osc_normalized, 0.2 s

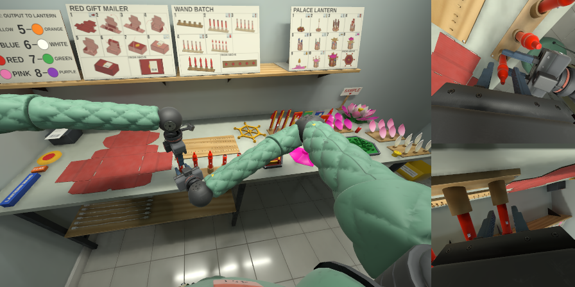R 593 84 72, 87 39 -31, -41 91 0, 36. L 598 85 128, 0 0 -100, -91 -41 0, 40. Base. Camera 146 -11 612, 74 -11 -67, -15 -99 0

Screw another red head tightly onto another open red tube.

[0.000, 0.000, 0.000, 0.000, 0.000, 0.000, 0.35, 0.000, 0.000, 0.072, 0.000, 0.000, 0.000, 0.27, 0.000, 0.000, 0.000]
